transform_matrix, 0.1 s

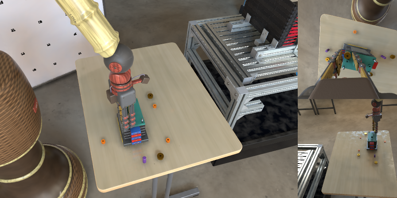R 541 -178 839, 0 0 -100, -34 94 0, 36. Camera 512 -713 1538, 14 66 -74, 98 -20 1
matrix: -0.940 -0.342 0.004 0.541 -0.342 0.940 -0.002 -0.178 -0.003 -0.003 -1.000 0.839; gripper: 0.036

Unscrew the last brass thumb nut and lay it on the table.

matrix: -0.941 -0.340 0.003 0.541 -0.340 0.941 -0.001 -0.178 -0.002 -0.002 -1.000 0.839; gripper: 0.020
